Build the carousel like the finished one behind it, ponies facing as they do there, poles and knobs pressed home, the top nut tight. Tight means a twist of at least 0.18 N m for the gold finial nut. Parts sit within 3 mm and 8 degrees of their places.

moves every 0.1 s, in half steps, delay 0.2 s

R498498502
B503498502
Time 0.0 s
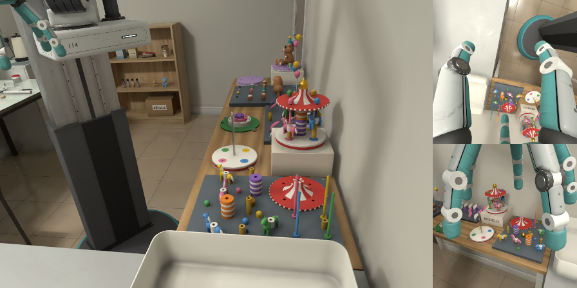C527 R398521404500600500576500565158t500410647i585472647m553573647r447573647l415472647e386408492

B511494507
B521489515
B532484522
B540479527
B546476531
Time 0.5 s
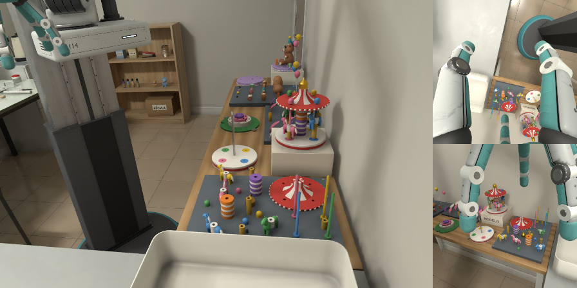C527 R405521397500600500573500568158t500410647i585472647m553573647r447573647l415472647e389408483

B548475533
B548476533
B545478531
R499498504 B540480528
B533483523
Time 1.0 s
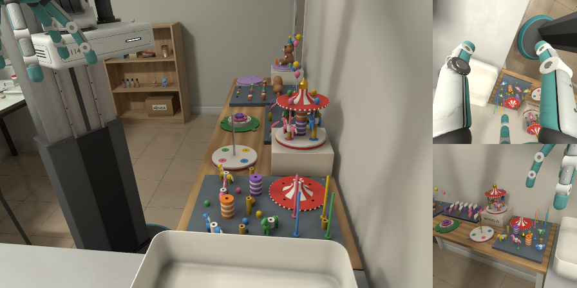C527 R425521375500600500566500575158t500410647i585472647m553573647r447573647l415472647e399408463

B523488517
B512494509
hold
hold
hold
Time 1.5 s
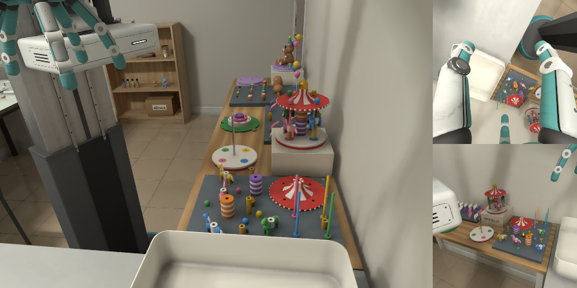C527 R438521365500600501561500579158t500410647i585472647m553573647r447573647l415472647e408408449

hold
hold
hold
hold
hold
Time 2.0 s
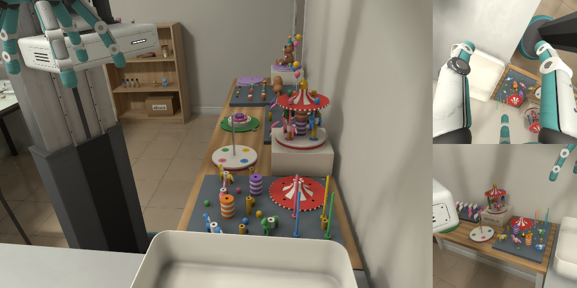C527 R438521365500600500561500579158t500410647i585472647m553573647r447573647l415472647e408408449

hold
R498504502e500506500
R498516500e500516500
R498528500e500530500
R498538502e500540500
R500546502e500544498
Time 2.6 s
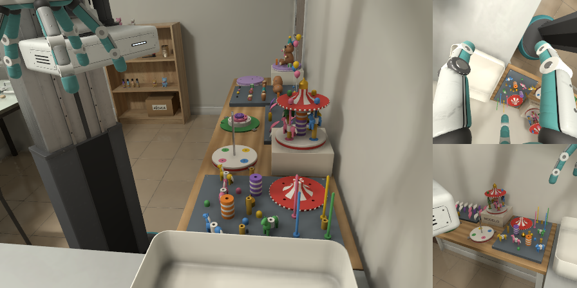C527 R438525365500600500561500579158t500410647i585472647m553573647r447573647l415472647e408412448

R500552502e503544496
R498548500e501542496
R498542500e500542500
R498538502e500542502
R498540502e500542502
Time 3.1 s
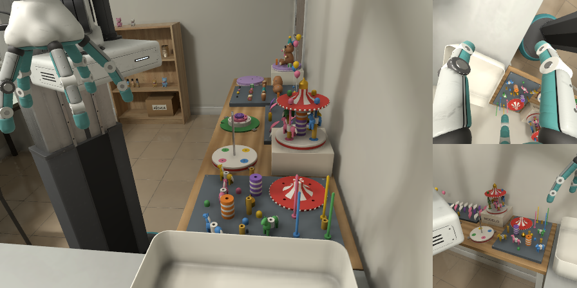C527 R438538365500600500561500579158t500410647i585472647m553573647r447573647l415472647e408423448

R498542502e500542500
R498542502e500542500
R500538502e500542502
R500540500e500542500
R498540500e500542500
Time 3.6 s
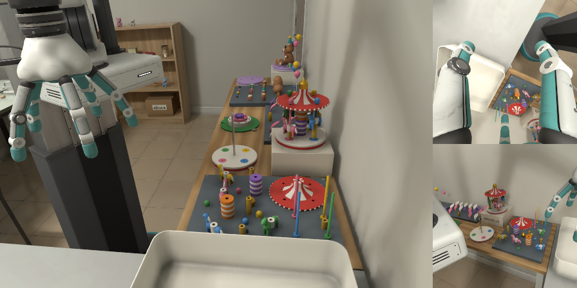C527 R438549366500600500561500579158t500410647i585472647m553573647r447573647l415472647e408435448

R498540502e500542500
R498538502e500542502
R498542502e500542500
R498540500e500542500
R498536500e500542502
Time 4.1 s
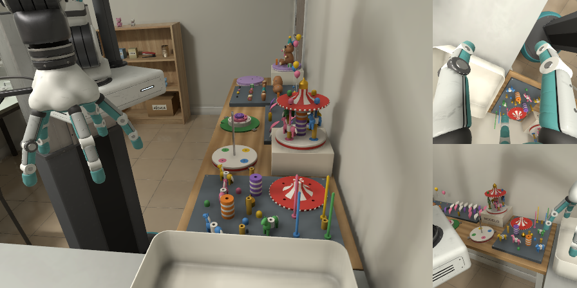C527 R438560366500600500561500579158t500410647i585472647m553573647r447573647l415472647e408446448

R500528502e497540506
R500518502e499528506
hold
hold
hold
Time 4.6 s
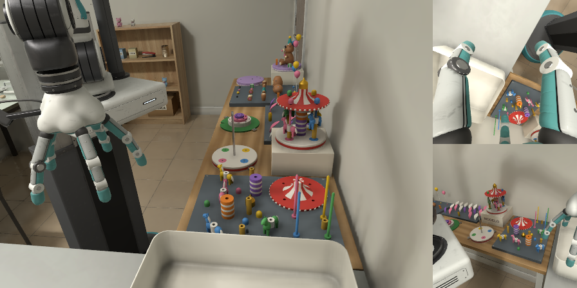C527 R438567365500600500561500579158t500410647i585472647m553573647r447573647l415472647e408454449

hold
hold
R509506509t500502500i498501500m499498500r501498500l502501500
R521512519500502500500t500506500i494502500m497495500r503495500l506502500
R534518530t500509500i492503500m495493500r505493500l508503500
R541522535500504500500t500510500i490503500m494492500r506492500l510503500
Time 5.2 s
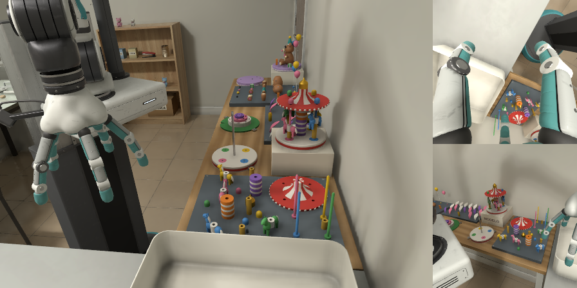C527 R441568367500600501561500579158t500412647i583473647m551571647r449571647l417473647e409454449

R545524537500504500500t500509500i490503500m494491500r506491500l510503500
R545524537500504498500t500507500i490503500m493491500r507491500l510503500
R545524539500504498500t500506500i490503500m494491500r506491500l510503500
R545524537t500506500i490503500m493491500r507491500l510503500
R545522537500502500500t500506500i490503500m493491500r507491500l510503500
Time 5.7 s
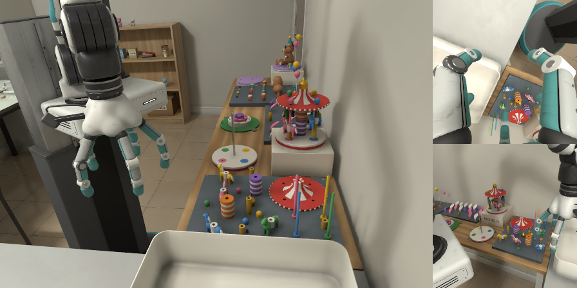C527 R451574376500600500564500577131t500425647i570477647m543559647r457559647l430477647e411454450

R545524537500504500500t500507500i490504500m493491500r507491500l510504500
R545524537t500508500i489504500m493491500r507491500l511504500
R545524537500504498500t500508500i489504500m493491500r507491500l511504500
R545522537t500509500i489503500m493491500r507491500l511503500
R543524537500504498500t500509500i489503500m493490500r507490500l511503500
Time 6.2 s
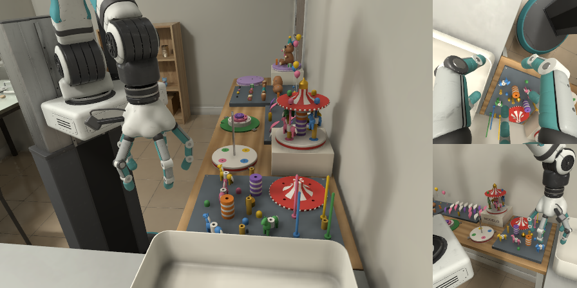C527 R464580386499600500566500575103t500436647i555482647m533546647r467546647l445482647e415455450

R543524537t500509500i489504500m493490500r507490500l511504500
R543524537500504500500t500509500i488504500m493490500r507490500l512504500
R545522537t500510500i488504500m493490500r507490500l512504500
R545522537500504498500t500511500i488504500m493490500r507490500l512504500
R543522535t500511499i494502499m496495499r504495499l506502499
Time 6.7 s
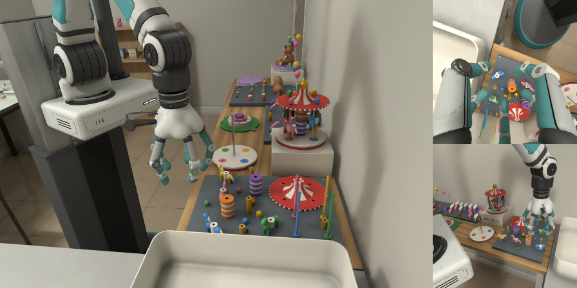C527 R478588397499600500569501573068t500451647i537488647m522531647r478531647l463488647e423457449

R543524535500504498500t500511499i494502499m497496499r503496499l506502499
R545524537t500511500
R545524537500502500500t500501500m499498500r501498500
R543522537500504500500t500503499i493502498m495493498r505493498l507502498
R543522537t500502500i500500501m500499500r500499500l500500501
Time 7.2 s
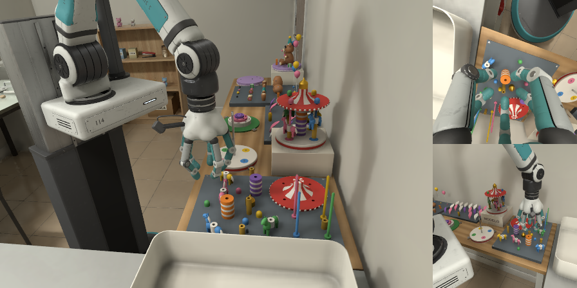C527 R490594406500600500571501571047t500466647i528491646m518524646r482524646l472491646e432460448

R543522537500504498500t500505500
R543522535i503499501m502503501r498503501l497499501
R543524535502504498500t500501500i499500499m499500500r501500500l501500499
R545522535t500503499i493502497m496495498r504495498l507502497
R543522537500504500500t500502500i501500500m500501500r500501500l499500500
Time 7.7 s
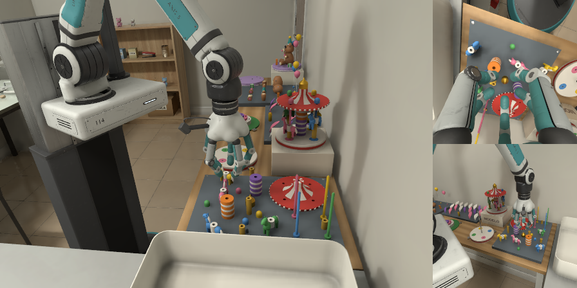C527 R503601416500600500573500568043t500469646i528491647m517523646r483523646l472491647e441464449

R543522537i502499501l498499501
R543524537500504498500
R543522535
R536518530500502498500i501500500l499500500
R527514522500502500500
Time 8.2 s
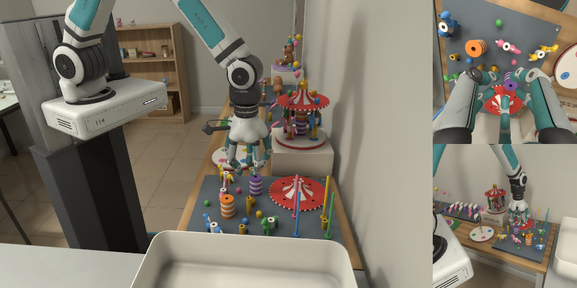C527 R515607426500600500575500566042t500471646i528491647m517524646r483524646l472491647e451469451

R512506512
hold
hold
hold
hold
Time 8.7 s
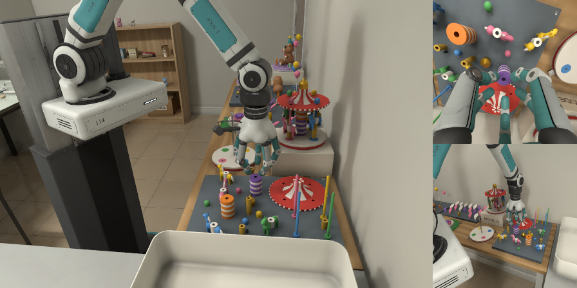C527 R519610429499600500576501565042t500471646i528491646m517524646r483524646l472491646e454472452

hold
hold
R496496499
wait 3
R496512497500500498500
R497528495
R496540497
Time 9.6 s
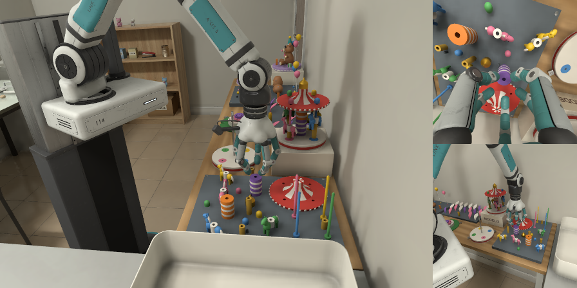C527 R519609429500600500576500565042t500471646i528491646m517524646r483524646l472491646e454472452

R496542499t500501500i499500500m500499500r500499500l501500500
R496534499t500504500i496501500m498497500r502497500l504501500
R498522500t500504500
R498508500t500504500i496501500m498497500r502497500l504501500
Rt500504500i495502500m498497500r502497500l505502500
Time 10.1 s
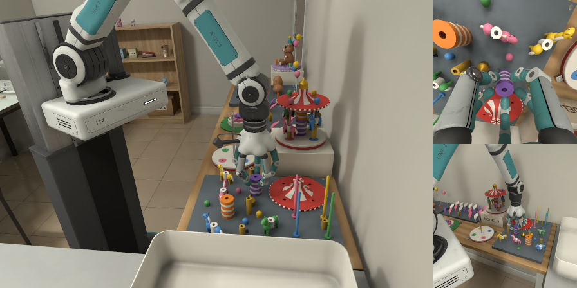C527 R518619428500600500576500565039t500473646i527491646m516523646r484523646l473491646e459477450

Rt500504500m498497500r502497500
R498498500t500504500i495502500m498497500r502497500l505502500
R498496500t500505500i499500500m498496500r502496500l501500500
R498484500t500499500m501500500r502496500
R496466501t500503498i495501497m497496498r502497498l506502497
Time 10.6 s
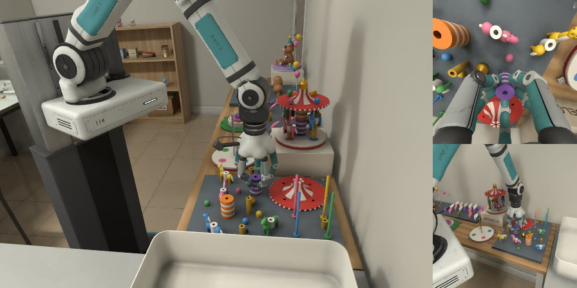C527 R518620428500600500576500565030t500478647i522493647m514520647r486519646l478493647e459477450

R494438513t500506497i489503495m494492496r505494496l511503495
R491414529t500509496i488504494m493491495r506493495l512504494
R486402548t500506497i491503496m495493496r504494496l509503496
R484400562t500506497i491503496m495493496r505494496l510503496
R481402572t500507497i489503495m494492495r505493496l511503495
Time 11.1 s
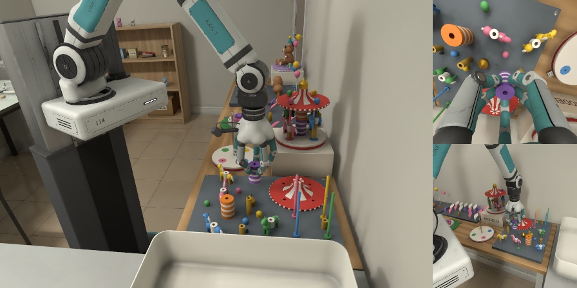C527 R517606433501600500576500565028t500479646i521494646m513518647r487518646l479493647e449467456

R480406576t500508496i488503494m493491494r506492495l512504494
R479414584r506491495
R478426592
R476444602l512504494
R473462609r507491495
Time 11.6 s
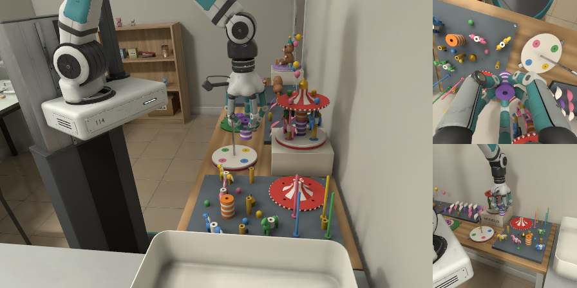C527 R513581453501600499576500565028t500479646i521494646m513518646r487518646l479493647e431456467

R473482607
R475496597
R483508570
R490512539
R496508514
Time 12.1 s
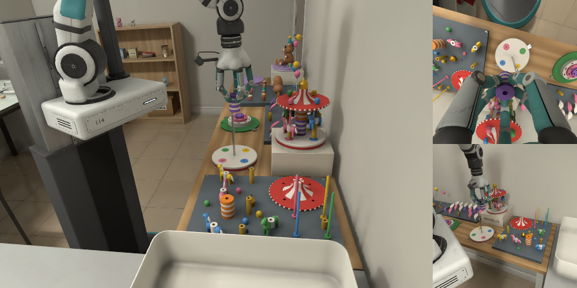C527 R507575480500600499576500565027t500479646i521494646m513518646r487518646l479493647e423454473

R498502502
hold
hold
R496506499
R494514499
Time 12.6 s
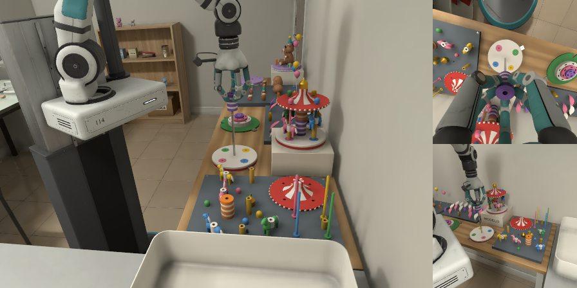C527 R506577483500600500576500565027t500479646i521494646m513518646r487518646l479493647e424454474

R494518499
R496514499
R498508500
R498502500500500498500
hold
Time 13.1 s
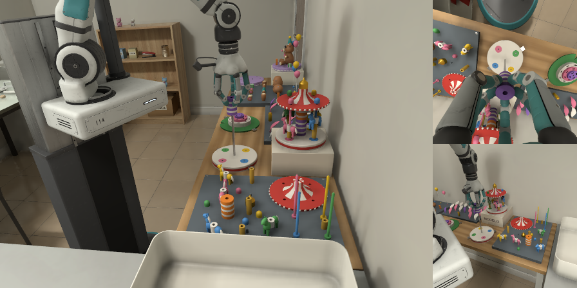C527 R506581483500600500576500565027t500479646i521494646m513518646r487518646l479493647e426455474

hold
R498510500
R498526500
R498540500491500503500
R498548502483500503500
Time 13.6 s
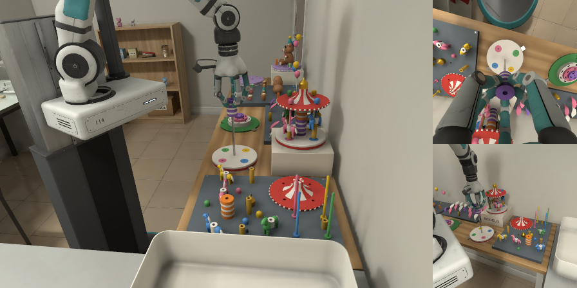C527 R506584483501600500576499565027t500479646i521494646m513518646r487518646l479493647e428455474

R499552504477500505500
R499552504475500506500
R497552504472500508500
R498554502471500506500i489502495m493493496r507492495l513505493
R498554502471500506500
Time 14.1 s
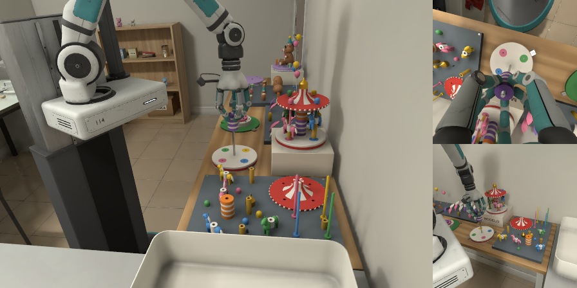C527 R506597484495598480576516563027t500478647i520493646m513517645r487517646l478493647e441461480

R498554502472500508500m495494498
R498556502475500506500
R498556500479500505500
R496554499487500504500t500510495i490501496r508494496l515506492
R496550497t500508496i493501497m495495498r506496497l512504494
